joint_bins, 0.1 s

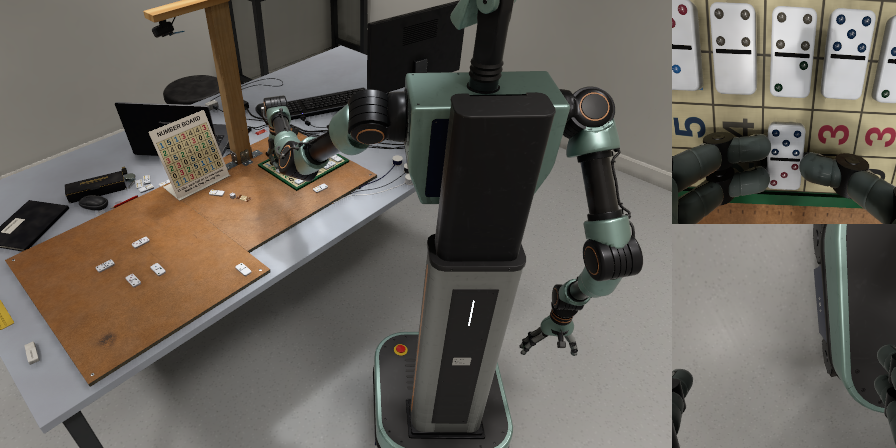R joints -46 10 78 14 -31 -89, 2 -309 447, 0 0 -100, 9 100 0, 126, tips 0 -75 146, 12 74 147, -12 74 147. L joints 28 36 63 31 -96 30, 522 525 763, 0 0 -100, -71 -71 0, 18, tips 0 18 130, 12 -16 131, -12 -16 131. Torso joints 656. Base. Camera -1008 269 1793, 77 4 -64, 3 -100 -3

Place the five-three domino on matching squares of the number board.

128 128 128 128 128 128 255 128 128 128 128 128 128 128 128 128 128 128 128 128 128 128 41 128 129 128 128 126 128 128 126 128 128 128 128 128
